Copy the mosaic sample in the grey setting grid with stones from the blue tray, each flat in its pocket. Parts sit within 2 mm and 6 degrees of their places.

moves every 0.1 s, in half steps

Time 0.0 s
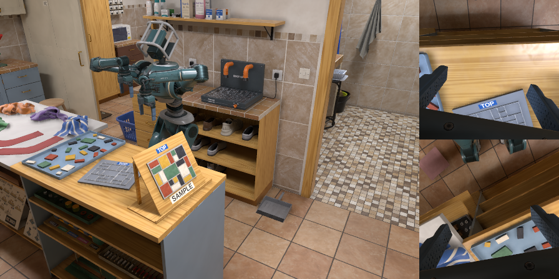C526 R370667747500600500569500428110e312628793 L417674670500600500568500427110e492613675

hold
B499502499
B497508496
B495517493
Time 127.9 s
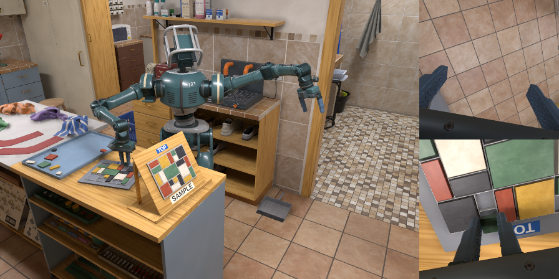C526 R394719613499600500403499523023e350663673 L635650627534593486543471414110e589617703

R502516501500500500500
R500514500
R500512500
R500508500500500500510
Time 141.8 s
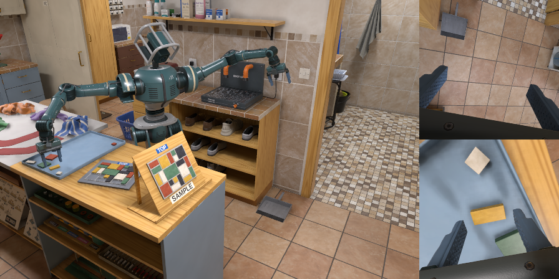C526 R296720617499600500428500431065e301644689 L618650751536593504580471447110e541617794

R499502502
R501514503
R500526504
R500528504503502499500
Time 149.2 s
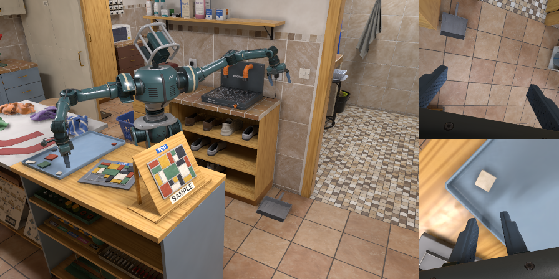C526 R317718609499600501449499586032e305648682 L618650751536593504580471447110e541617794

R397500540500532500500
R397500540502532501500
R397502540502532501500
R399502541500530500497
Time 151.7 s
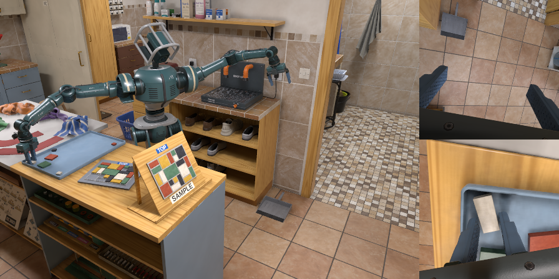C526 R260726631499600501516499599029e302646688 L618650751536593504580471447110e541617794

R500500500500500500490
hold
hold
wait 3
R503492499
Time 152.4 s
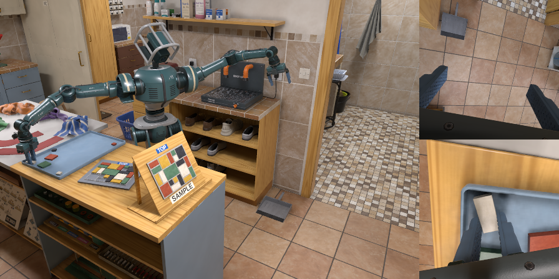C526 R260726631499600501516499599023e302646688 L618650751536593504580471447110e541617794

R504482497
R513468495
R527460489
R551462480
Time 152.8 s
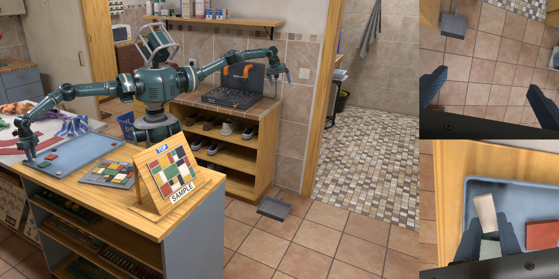C526 R263720630499600501516499599023e300643691 L618650751536593504580471447110e541617794

R574470471
R590482463
R598492460e501506498
R604500458499502497500
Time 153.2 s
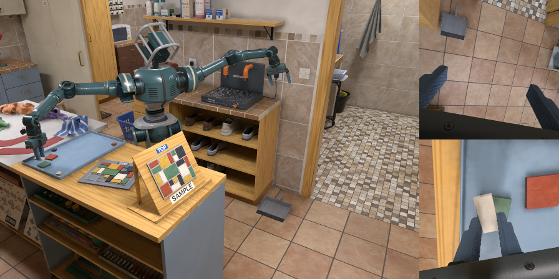C526 R280716623499600501516499599023e300642693 L618650751536593504580471447110e541617794

R603500456
R602500457500502500500
R605500457500502500500
R605500457
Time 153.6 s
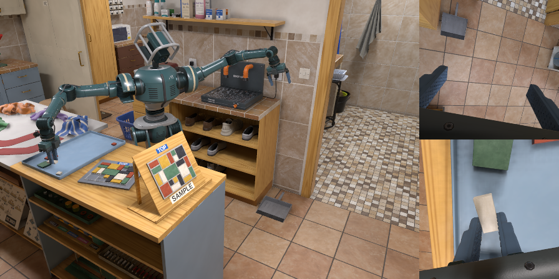C526 R299716615499600501518500598023e302645687 L618650751536593504580471447110e541617794

R601500459
R602500457500502500500
R602500457
R600498457500502500500
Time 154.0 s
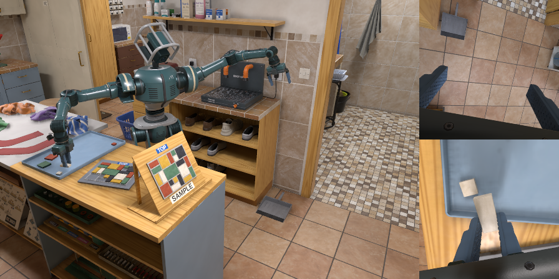C526 R323716605499600501519500598023e308650678 L618650751536593504580471447110e541617794

R602498457
R604500458500502500500
R602500457e554518446
R602500457500502500500e561514445
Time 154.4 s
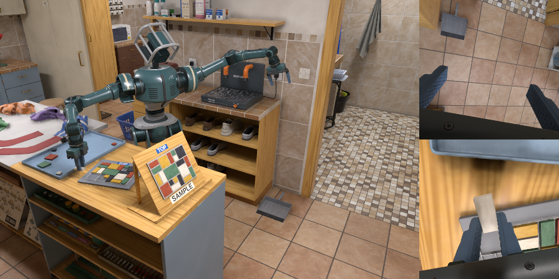C526 R342716597499600501520499598023e318656666 L618650751536593504580471447110e541617794

R600498457e567514448
R593504462500502500500e570520451
R585508465498502499500e567518456
R568510473e555514468
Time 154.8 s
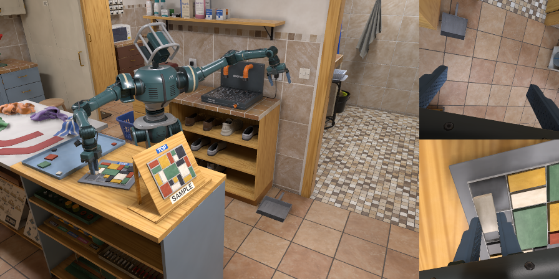C526 R364717588499600501522500598023e332659656 L618650751536593504580471447110e541617794

R550510479498502499500e542504476
R531510486e529504485
R517508492
R508504497
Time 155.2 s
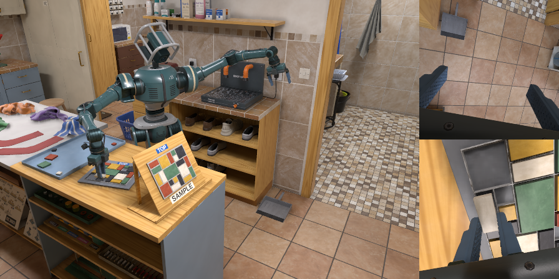C526 R372719585499600500523500597023e339661652 L618650751536593504580471447110e541617794

hold
hold
hold
R497508501502500501500
R497518501
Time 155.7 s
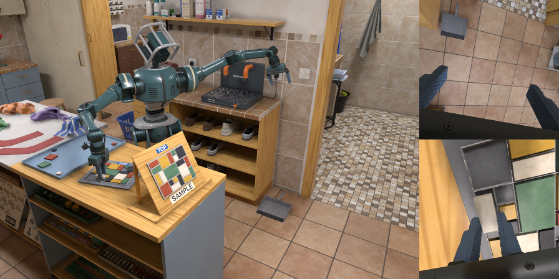C526 R372719585499600500523500597023e340661652 L618650751536593504580471447110e541617794

R499520502
R500514500
R500508500
R500506500500500500510
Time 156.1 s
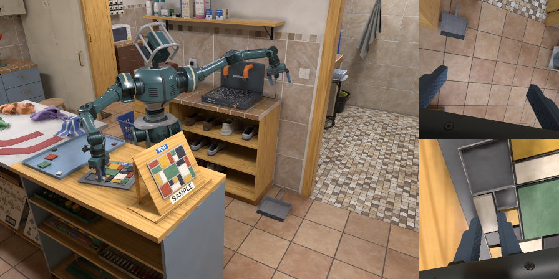C526 R371723585499600501523500597023e340662652 L618650751536593504580471447110e541617794

R502502501500500500508
hold
hold
hold
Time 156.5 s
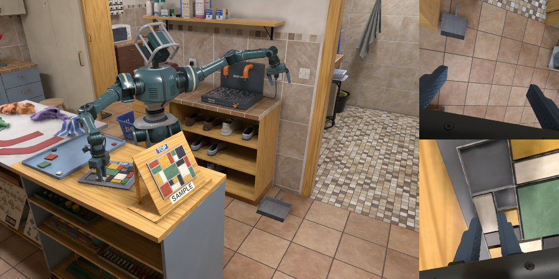C526 R372723585499600501523500597023e340662652 L618650751536593504580471447110e541617794

hold
hold
hold
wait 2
R495492502
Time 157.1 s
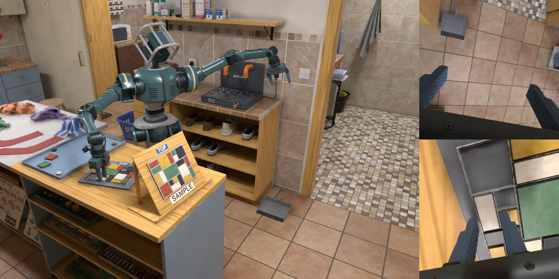C526 R372723585499600501523500597031e340662652 L618650751536593504580471447110e541617794

R488484506500498500504
R474478517500490500500
R459480527500480500507
R441486541500470500500
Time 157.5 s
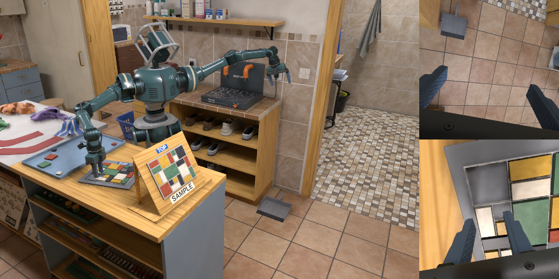C526 R365719589499600500513500599039e334660655 L618650751536593504580471447110e541617794

R429492548500464500505
R419496555500462500500
R416498556500462500505
R411500557501462498500
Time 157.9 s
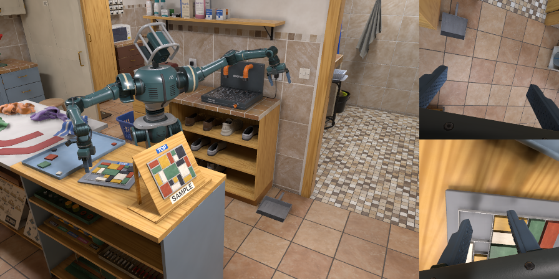C526 R348718600499600500485500599049e318656666 L618650751536593504580471447110e541617794

R410500559503462499505
R412500560502462501500
R412500560500462500505
R413500558500464500500
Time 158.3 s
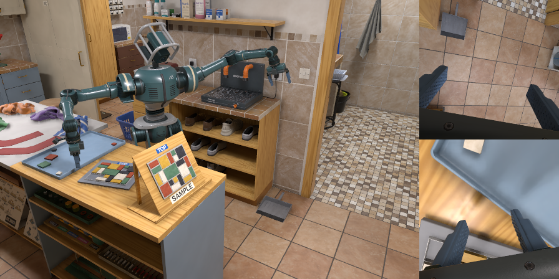C526 R332718611499600500462499593059e306649680 L618650751536593504580471447110e541617794

R410502559500462500505
R411502557500462500500
R411500557500462500500e475468561
R411500557500462500500e479474563
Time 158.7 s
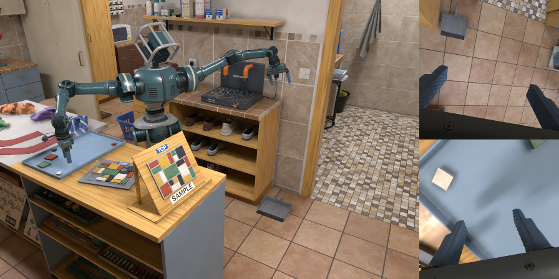C526 R314718623499600500439499579064e300640693 L618650751536593504580471447110e541617794

R412500560500462500500
R410500559502462501500
R411500557502462501500
R417502554500462500500
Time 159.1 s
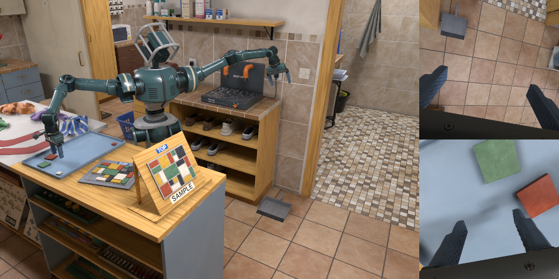C526 R293718637499600501418499557064e297635705 L618650751536593504580471447110e541617794

R422504552500462500500
R436506543500462500500
R450510532500464500500e496504522
R466510521500470500500e496510514
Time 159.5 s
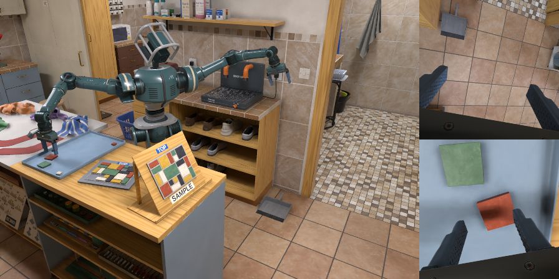C526 R281720645500600501406500534064e296634712 L618650751536593504580471447110e541617794

R478508514500480500500
R490502506500490500500
hold
R500500500
hold
R500502500
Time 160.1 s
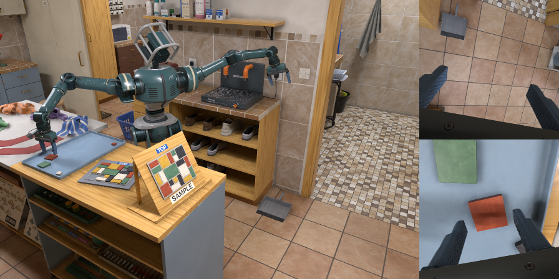C526 R279720646500600501404500527064e296635713 L618650751536593504580471447110e541617794

R502514501
R502524501
R502526501
R501520498
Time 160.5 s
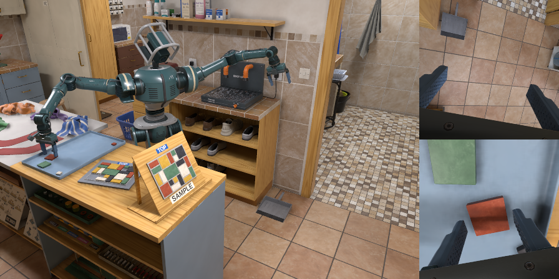C526 R279723647500600501404500527064e296635711 L618650751536593504580471447110e541617794

R501512498
R500506500
hold
R500502500
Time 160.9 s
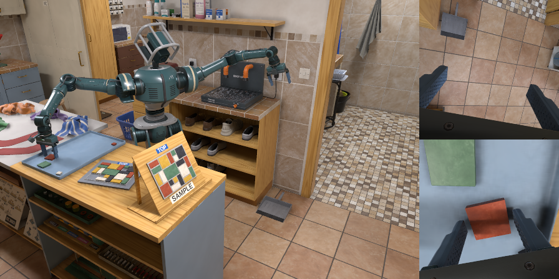C526 R279726647500600501404500527064e296636711 L618650751536593504580471447110e541617794

R500500500502500501482
R500500500
hold
hold
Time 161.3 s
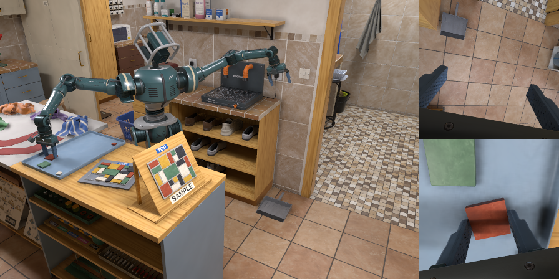C526 R279726647499600502404499527051e296636710 L618650751536593504580471447110e541617794

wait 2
R500492500
R504484497
R511470492
R523462484
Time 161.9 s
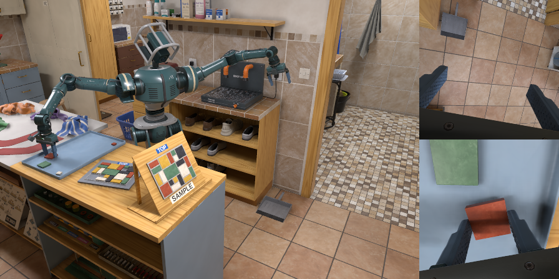C526 R280723646499600501404499528051e296635711 L618650751536593504580471447110e541617794

R545464470
R563472457
R578484446500498500500e504512464
R585492443e505520456
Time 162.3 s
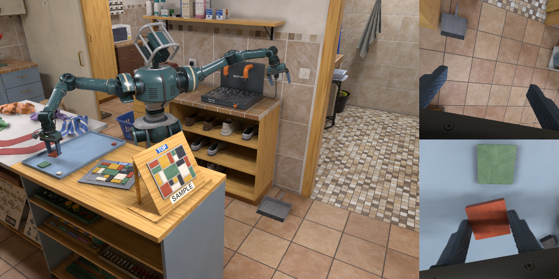C526 R292717638499600502404499527051e297635707 L618650751536593504580471447110e541617794

R589496438e508524451
R588500440500498500500e512528442
R589500438
R586500439
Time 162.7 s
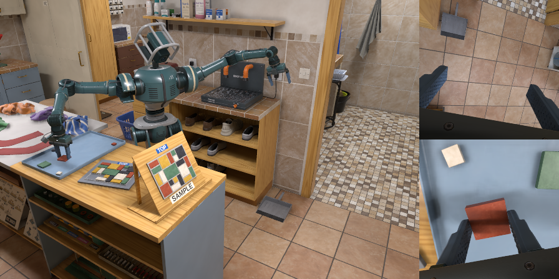C526 R310716625499600501403499526051e299640695 L618650751536593504580471447110e541617794

R587498437498498499500
R586500439
R588500440
R589500438500498500500
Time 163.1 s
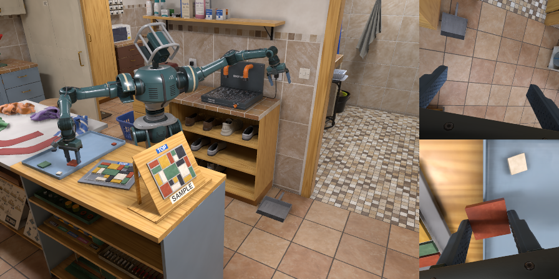C526 R328716612499600501403499525051e305648682 L618650751536593504580471447110e541617794

R587500437
R586500439
R582502444
R572506450497498501500
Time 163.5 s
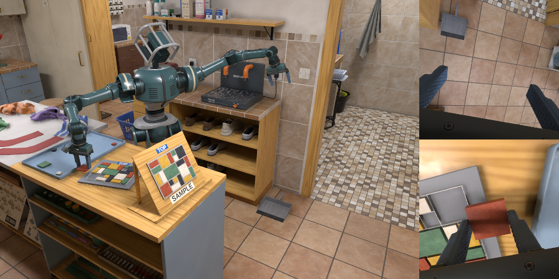C526 R346717599499600501403499524051e316656668 L618650751536593504580471447110e541617794

R557510458e550516455
R543512470500498500500e540508468
R527508480
R516506490
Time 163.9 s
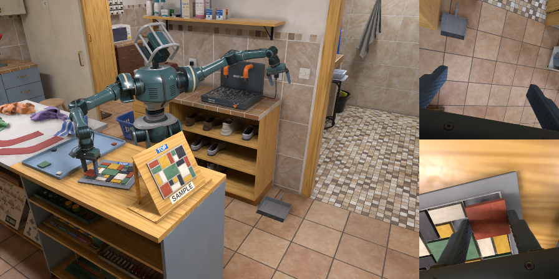C526 R356719593499600501403499523051e325658660 L618650751536593504580471447110e541617794

hold
hold
hold
R500506500
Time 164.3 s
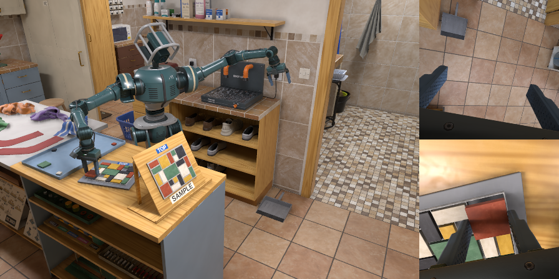C526 R357719592499600501403499523051e326659660 L618650751536593504580471447110e541617794

R500514500
R500516500
R499512502
R500508500
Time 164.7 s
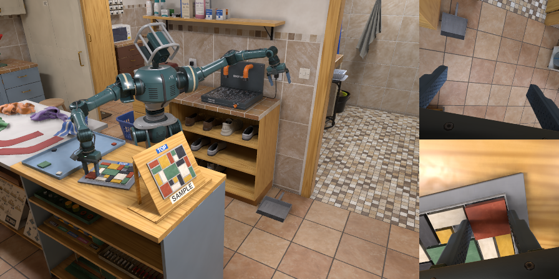C526 R357722592499600501403499523051e326659660 L618650751536593504580471447110e541617794

R500508500500500500510
R500504500500500500508
hold
hold
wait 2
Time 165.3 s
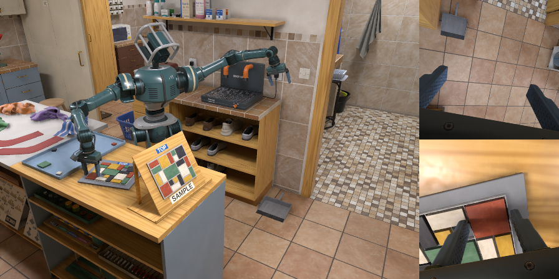C526 R357723592499600501403499523059e326660660 L618650751536593504580471447110e541617794

R496492503
R491482509500498500497
R477478520500490500500
R464480534500480500500
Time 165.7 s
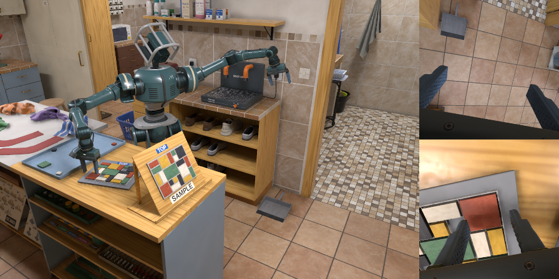C526 R353719595499600501402499518056e323658662 L618650751536593504580471447110e541617794

R448486549500472500500
R437492559500468500495
R429496566500468500500
R424498572500466500497
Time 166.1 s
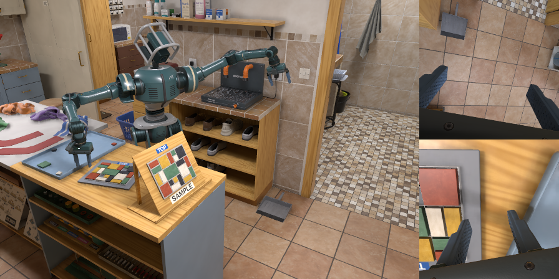C526 R340718607499600500400499496048e311653673 L618650751536593504580471447110e541617794

R422500572501466498500
R421502573503466499497
R422500572502468501500
R421500573500466500497
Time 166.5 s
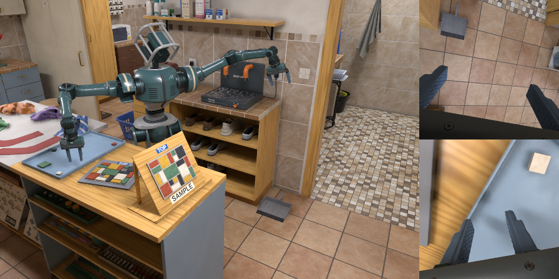C526 R324718623499600500404499472042e301643689 L618650751536593504580471447110e541617794

R424500572500466500500e475460577
R421500573502466501497e480466575
R422500572501466498500e486468573
R419500572501466498500e490468573
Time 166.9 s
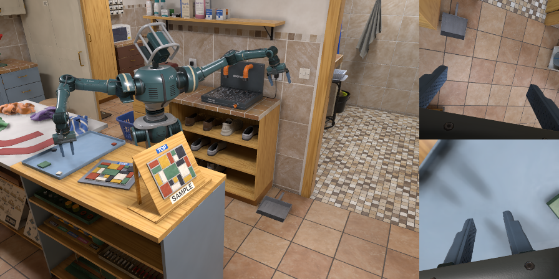C526 R309718636499600500413499451039e297635705 L618650751536593504580471447110e541617794

R424500572500466500500e494474568
R423500570500466500500e497478567
R420500571500466500500e499484564
R419502572502466501500e500488560
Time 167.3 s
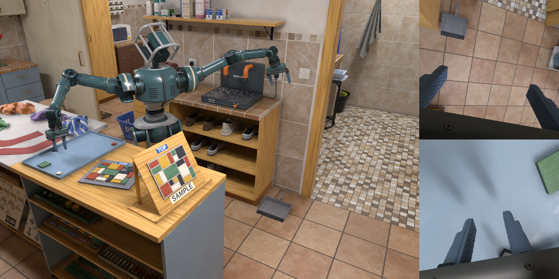C526 R293718651500600500427500432039e296630719 L618650751536593504580471447110e541617794

R428502568502466501500e502494556
R433504563500466500500
R442506552500466500500
R454510542500468500500
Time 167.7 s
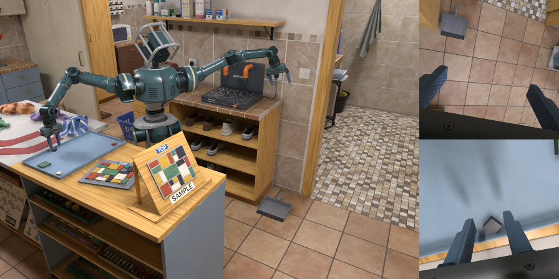C526 R279718665500600501446500416039e297630729 L618650751536593504580471447110e541617794

R469510528502474501500
R481506517501482503500
R492502507
R499502502500498500500
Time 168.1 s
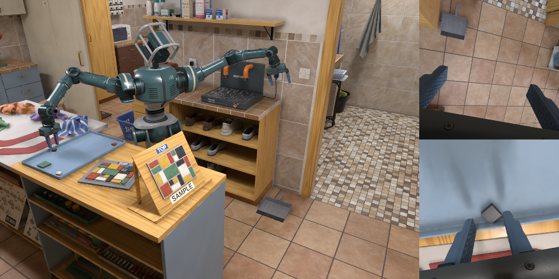C526 R274720669499600501458500409039e297631732 L618650751536593504580471447110e541617794

hold
hold
R502494496
R505488489
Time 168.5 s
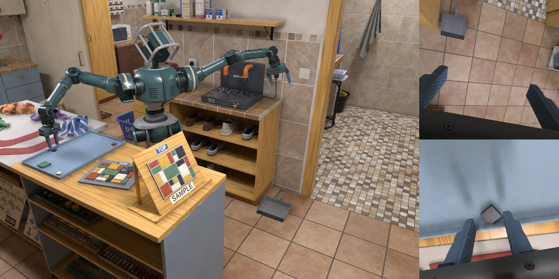C526 R274720669499600501458501409039e297631731 L618650751536593504580471447110e541617794

R513488477500508500500
R519492465500518500500
R527496453500528500500e496506467
R530500446500532500500
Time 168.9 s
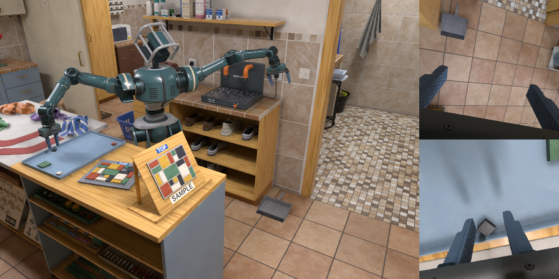C526 R279718660499600501445500416039e296630727 L618650751536593504580471447110e541617794

R528506449500534500500
R521510459500532500500
R515510474500526500500
R508508484500516500500
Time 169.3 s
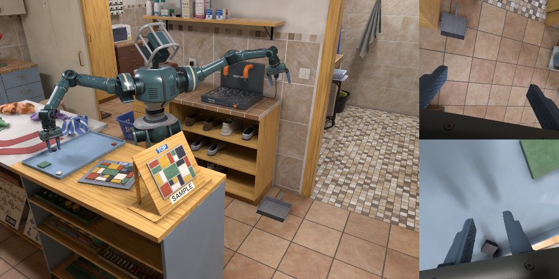C526 R283719653499600501430500428039e296632719 L618650751536593504580471447110e541617794

R503504493500508500500
hold
hold
R499496502
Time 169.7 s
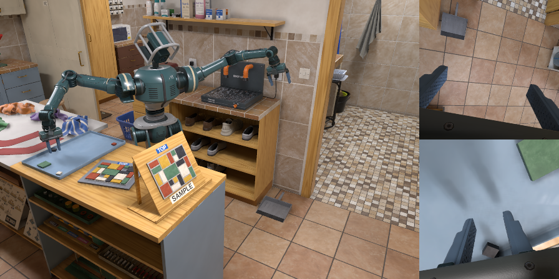C526 R283720652499600501428500431039e296632718 L618650751536593504580471447110e541617794

R498494504498498499500
R496492509500488500500
R495492515500478500496
R492492521500468500500
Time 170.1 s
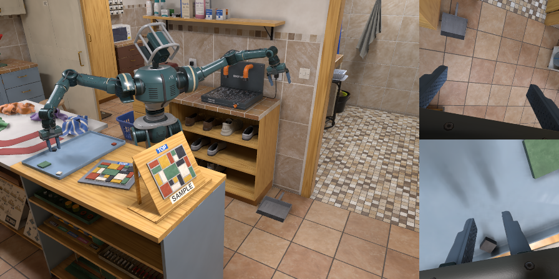C526 R282718654499600501435500424035e296631720 L618650751536593504580471447110e541617794

R491496524500462500496
R489498528500460500500
R487498532500460500500e501502531
R487500532500460500500e501504531
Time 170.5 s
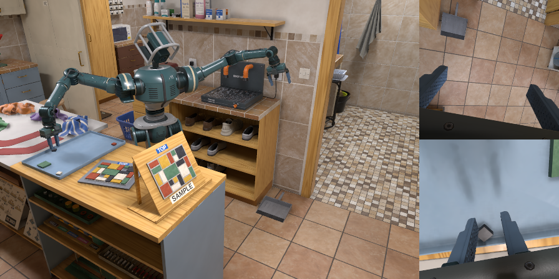C526 R280718661499600501460500409032e296631725 L618650751536593504580471447110e541617794

R487502532500460500500e502504529
R488504530500460500500
R490506526500460500497
R492508523500460500500
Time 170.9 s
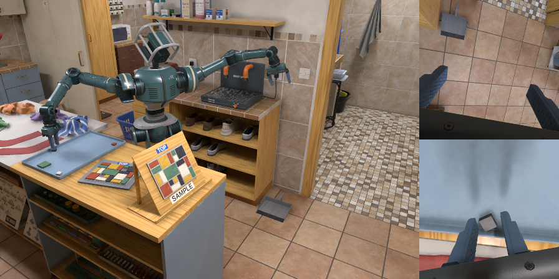C526 R278718666499600501484501401032e297631731 L618650751536593504580471447110e541617794

R494508517500462500500
R495506511500470500500
R497504505500480500500
R498502504500490500500
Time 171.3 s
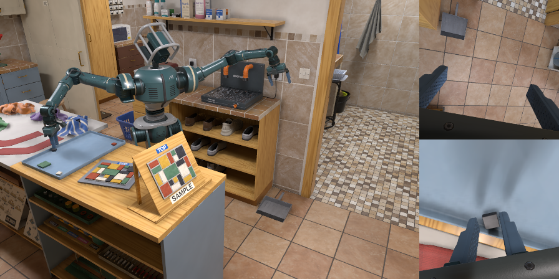C526 R277720669499600501507501400029e297632733 L618650751536593504580471447110e541617794

hold
R500500500
hold
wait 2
R500514500
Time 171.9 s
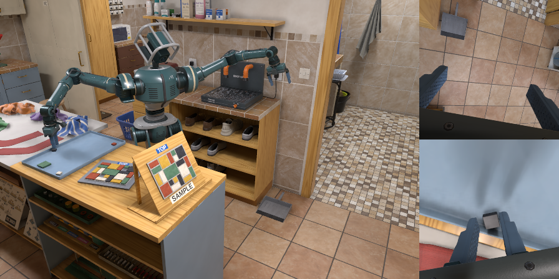C526 R277720669499600501507501400029e297632733 L618650751536593504580471447110e541617794

R499526497
R499528497
R500520500
R500512500
